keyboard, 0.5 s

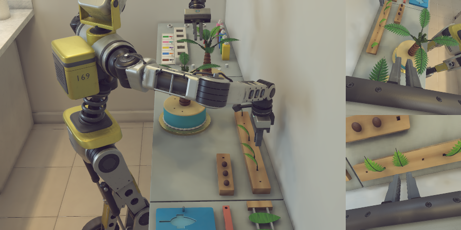R 294 889 1218, 0 100 0, -1 0 100, 14. L 99 672 1661, 2 71 -70, -100 2 -1, 11. Base. Camera 1001, -1 54 84, 100 1 0

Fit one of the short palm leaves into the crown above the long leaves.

R> d5 f48 w1
